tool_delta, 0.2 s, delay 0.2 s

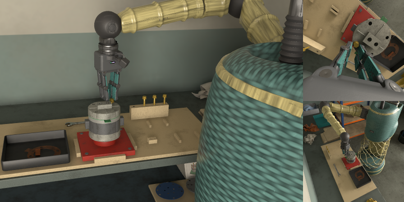R -129 460 1154, 0 100 0, -83 0 -55, 19. Base. Camera 642, 1 38 92, 100 -3 0

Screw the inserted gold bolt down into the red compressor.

R500495500500500526488 B500500500
